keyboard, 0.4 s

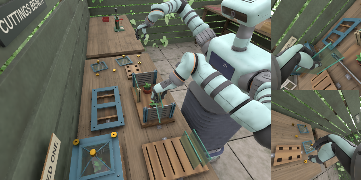R 35 399 933, 0 100 0, -84 0 54, 29, tips 13 19 104, 20 60 105, 6 60 105. L 97 443 401, -1 100 0, 98 1 21, 0, tips 12 -31 105, 19 -43 106, 5 -46 105. Base. Camera 690, -1 69 72, 100 1 0

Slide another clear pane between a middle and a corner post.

R> w1 L> a48 r11 w77 j1 x1
